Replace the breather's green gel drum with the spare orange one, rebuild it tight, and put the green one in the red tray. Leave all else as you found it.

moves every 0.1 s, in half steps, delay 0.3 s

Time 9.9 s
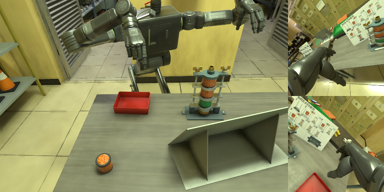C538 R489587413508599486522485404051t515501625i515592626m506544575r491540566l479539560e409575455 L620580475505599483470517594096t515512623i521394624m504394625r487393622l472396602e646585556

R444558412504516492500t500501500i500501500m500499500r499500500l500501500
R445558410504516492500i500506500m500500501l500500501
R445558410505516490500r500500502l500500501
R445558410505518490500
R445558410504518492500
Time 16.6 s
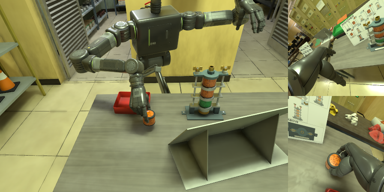C538 R496640395526597495486499401035t515513624i515580625m506545562r490542556l478541551e412599453 L620579475505599484470517594096t515512623i521394624m504394625r487393622l472396602e646586555

R580498592500496500500
R581498589500494500500
R582498591500494500500
R579498590
R580498592500496500500e600502476
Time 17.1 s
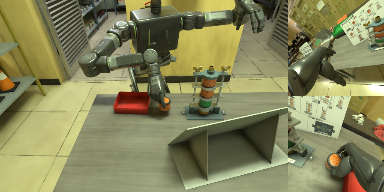C538 R515641418526597497490499401035t515513624i515580625m506545562r490543556l478542551e424602447 L620580475505599484470517594096t515512623i521394624m504394625r487393622l472396602e646586555

R580498592500494500500e606476476
R581498589e610448478
R584498586503494500500e618432484
R590496578e627430495
R595498563500494500500e624454508
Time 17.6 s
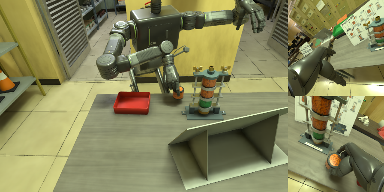C538 R535641440526597497494499400035t515513624i515580625m506545562r490543556l478542551e447602441 L620579475505598483470517594096t515512623i521394624m504394625r487393622l472396602e646585556

R606498539500494500500
R610498509500492500500
R606496473502494499500
R597498444500494497500
R589496425500494497500e545510517
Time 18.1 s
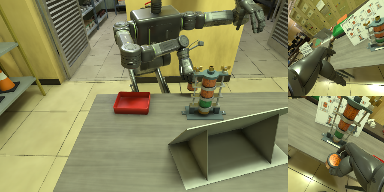C538 R559641455525597499498500400035t515513624i515580625m506545562r490543555l478542551e476590441 L620580475505599484470517594096t515512623i521394624m504394625r487393622l472396602e646585555

R583496419499494498500e545514519
R570498428499494498500
R553496442
R527496467
R508496485
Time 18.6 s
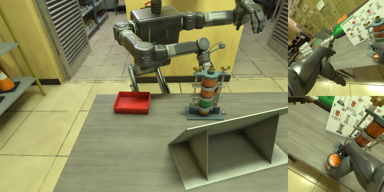C538 R580641443525597501503500400035t515513624i515580625m506545562r490543556l478542551e491591446 L620580475505599484470517594096t515512623i521394624m504394625r487393622l472396602e646585555

hold
hold
R497496500
R498506501
R498524501
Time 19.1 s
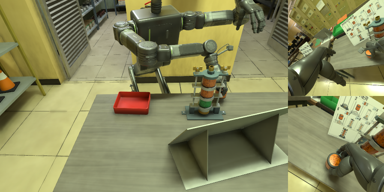C538 R588641435526597501504500400035t515513624i515580625m506545562r490543556l478542551e495591448 L620580475505599484470517594096t515512623i521394624m504394625r487393622l472396602e646585555

R498538501
R497536500
R496524501
hold
R497500503
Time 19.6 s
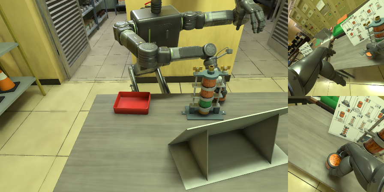C538 R588646435526597501504500400035t515513624i515580625m506545562r490543556l478542551e496594448 L620580475505599483470517594096t515512623i521394624m504394625r487393622l472396602e646585555

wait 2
Rt500506500i501494500
Rt500499500i500499500
Ri500501500
Rt500498500i500501500
Rt500498500i500502500
Rt500497500i500503500
R498498501t500493500i500508500m500499504r500498504l501498502
Rt500495500i500507500m500499506l500499503
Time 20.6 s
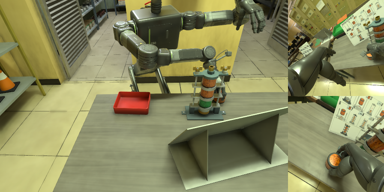C538 R588649435526597501504500400038t515510625i515582626m506545562r490543556l478542551e496595448 L620580475505599484470517594096t515512623i521394624m504394625r487393622l472396602e646585555

Rt500496500i500504500r500498507l501498506
Rm500500506r500500504l500499503
R497486500m500500506r500500503l501498504
R497468500r500500502l501499503
R497446500m500500503r500500502
R498432501r500500502
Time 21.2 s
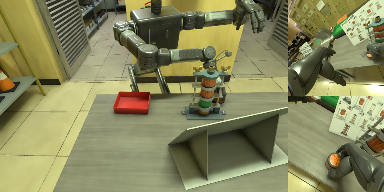C538 R588649435526597501504500400047t515504625i515589626m506544569r490541562l478540556e496596448 L620580475505599483470517594096t515512623i521394624m504394625r487393622l472396602e646585555

R498430501r500500502l500500501
R498438501
R497458503r500499501
hold
R497492500
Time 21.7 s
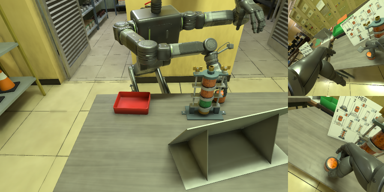C538 R588639435526596501504500400047t515504625i515589626m506544574r490541565l479539559e495589448 L620580475505599483470517594096t515512623i521394624m504394625r487393622l472396602e646585555

hold
hold
hold
hold
R497498503
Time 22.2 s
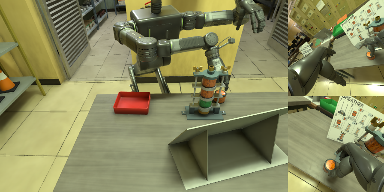C538 R588632435526597501504500400047t515504625i515589626m506544574r490540566l479539559e495586448 L620580475505599484470517594096t515512623i521394624m504394625r487393622l472396602e646585555

hold
R496498501
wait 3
Lm500501500
Li498500500m500515500r500508501l500501501
Li496500500m500547485r500538496l502520507
Li495500500m501556465r502563471l505552499
Lm502544453r502555450l507563472
Li498500500m502519463r502529451l505543452
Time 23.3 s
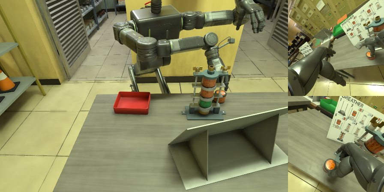C538 R588632435526597501504500400047t515504625i515589626m506544574r490540566l479539559e495586448 L620580475505599483470517594096t515512623i520394624m504402625r487398622l472397603e646585555

Lr501506471
Ll500500480
Lm500500498r501499497
R493484504498498501500t500504500i501497500 L491498492500504500500t500495501i499505501r500500498l501500498
R482460507497494503500 L478500474499508498500t500489501i499511501
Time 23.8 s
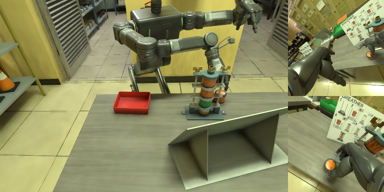C538 R588632435526597501504500400047t515504625i515589626m506544574r490540566l479539559e495586448 L620580475505599483470517594072t515512623i516395624m506456575r490460568l478461563e646585555

R469430510494490502500i500497500e475466489 L461504451497516500500t500488501i500511501
R459408514493488504500t500510500i500490500m500500499r500500499l500500499e470456489 L447506435497520500500t500487500i500512500
R455396517491486505500t500501500i500499500m500500501r500500501l501500500 L440508425497524500500t500497500i500502500
R455390517490486506500t500511499i500490499m500500499r500500499l500500499 L438506421494526500500t500487501i500514501m500500499r500499499l500500499
R453392516490486506500t500496500i500504500m500500501r500500501l500500501 L438508421494526500500t500496500i500503500m500501500r500499500l500500499
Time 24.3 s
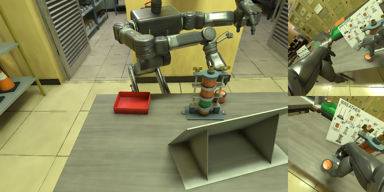C538 R584624436525597499509497400042t515508625i515586626m506544574r490540566l479539559e493582447 L616580468504598482477518596055t515501624i515406625m506456574r490460566l479461560e646586550

R451394513490484506500 L440508423494524500500t500489500i501510500
R444400505488482508500 L438508421496524501500t501473496i502524496m500500497r500500498l500500498
R435404495486480509500 L438506421496526501500t500497500i500504500m500499500r500500501l500500501
R425422477486478509500 L438506421494526500500t499507500i499492500m500500501
R415444459484476509500 L438508421494526500500i499484501m500500502
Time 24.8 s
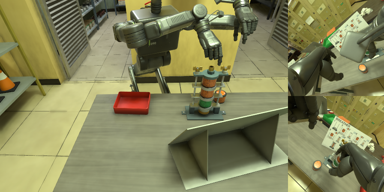C538 R573598439521598493522489403039t515510625i515584626m506544574r490540566l478539560e483568445 L601583448500598479497521598037t515489625i515418625m506457574r490459566l479461559e642589531

R413472443484474509500 L438508421494524500500t500509500e465504438
R413492432482474510500 L438508421494524500500
R422506432485478507500 L446504430494522500500
R437510444488482508500 L456504445497518500500
R458508462491488505500 L473502465497512500500
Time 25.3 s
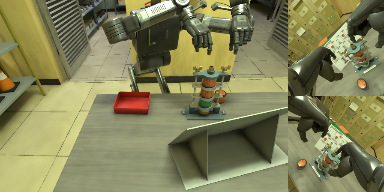C538 R554584429516597484541478411041t515508625i515585626m506544575r490540566l478539560e463561443 L587585428495597477518524595040t515491624i515415625m506457574r490459566l478461560e635591513

R479502484 L486500486
L496498498
hold
hold
hold
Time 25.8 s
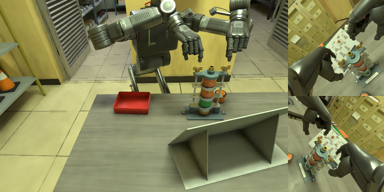C538 R543586419514596478552474419041t515508625i515585626m506544575r490540566l478539560e447566442 L579586418493597475529526592041t515492624i515415625m506457574r490459566l478461560e628591503

hold
R492506515 L490506516
R482516528 L483516533
R474532540 L478530542
R474542540 L477540541
R481544527 L484544527
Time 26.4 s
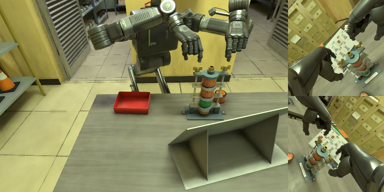C538 R543587419514596478551474418041t515508625i515585626m506544575r490540566l478539560e447566442 L579587418492597475529526592041t515492624i515415625m506457574r490459566l478461560e628592504

R491538511 L491540511
R498524491 L498524491
R499510477 L498510479
R498500470 L497498471
R497498471 L497496471
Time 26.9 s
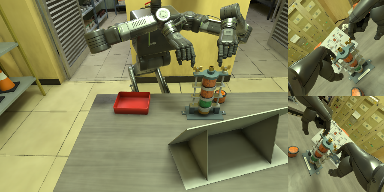C538 R538597426514596478551474418041t515508625i515585626m506544575r490540566l478539560e442570442 L575597425493597475529526592041t515492624i515415625m506457574r490459566l478461560e631598509

R498498470i499504500 L500498472
R498500467i498508500 L503502469i499492500
R503502466i497513499 L508504469i498487500
R504504468i496517499 L512506471i497482500
R504506471i495522499 L512506474503498500500i496477500
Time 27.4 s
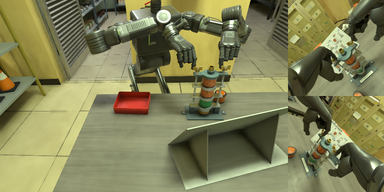C538 R539597421514596478553473419036t515508625i517574626m506544575r490540566l478539560e441572442 L575597421492596475530527592036t515492624i517426625m506457574r490459566l478461560e629598505

R501506473503504500500i495527499 Li496473499
Ri495530498 L510508478i495470498
Ri495533497 Li494470497
Ri495535496 Li495485496
Ri498518496 Li500505501
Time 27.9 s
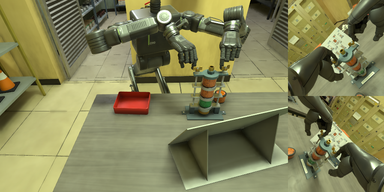C538 R540596420515596477553473420033t515508625i516570625m506544575r490540566l478539560e442572441 L575597418492596474531527591038t515492624i517421626m506457574r490459566l478461560e628598504

Ri502492502 L498490510i503514502
R499490514i504483504 L498490513i503515503
R501492510i504482504 L499492511i502509501
Ri502490501 Li501506501
Ri502492501 Li501508501
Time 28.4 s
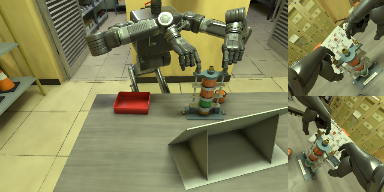C538 R540597416514597478552474418048t515508625i512599623m506544575r490540566l478539560e442572441 L577597416492597475529526592044t515492624i514409625m506457574r490459566l478461560e628598504

Li500508501
Ri501497500 L502496506i500508500
Li500508500
Li499505500
R494498492i501501500 L495500491i499503500
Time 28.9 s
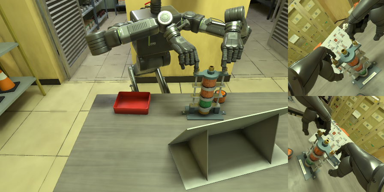C538 R540597417514597478551474418040t515508625i515584626m506544575r490540566l478539560e443572441 L576597417492597475530526592042t515492624i516413626m506457574r490459566l478461560e628598504

R483498480 L483500477
R506498476i501502500 L508500475i499500499
R551498486i500502500 L551498486i499497500
R565498518i499502500 L567496517i500496500
R543498550 L544498549i500496500e534502547
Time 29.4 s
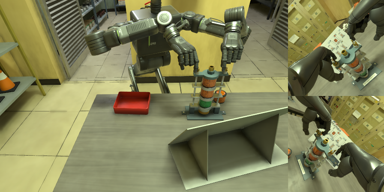C538 R539597416514597478552474418040t515508625i516583625m506544575r490540566l478539560e442572441 L575597415492597475529526592039t515492624i516420626m506457574r490459566l478461560e627597503

R510496552 L510498552
R496496529 L496496529
hold
hold
hold
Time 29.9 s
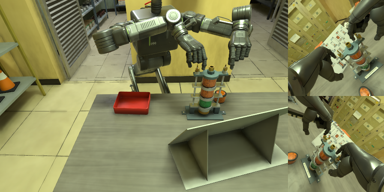C538 R548597421514597478552474418041t515508625i515585625m506544575r490540566l478539560e450571440 L585597421492596475529526592041t515492624i515415625m506457574r490459566l478461560e632598510

L498496504
hold
R496498501
R496500498
hold
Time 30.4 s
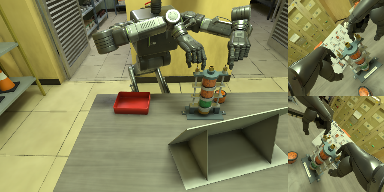C538 R548597421514597478552474418041t515508625i515585625m506544575r490540566l478539560e451571440 L584597420492597475529526592041t515492624i515415625m506457574r490459566l478461560e632598510

R497500500
L498498501
hold
R498498504 L498498504
R493498519 L494498521
R487496537 L487498540
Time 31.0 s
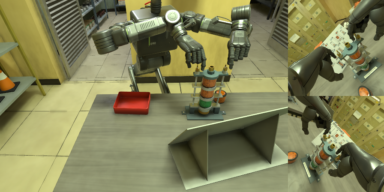C538 R548597420514597478552474418041t515508625i515585625m506544575r490540566l478539560e450571440 L584597420492597475529526592041t515492624i515415625m506457574r490459566l478461560e632598510

R474496540 L470496541
R461496528 L455496525
R450498500 L448496494
R451498476 L453496469
R469498458i499499500 L477498454
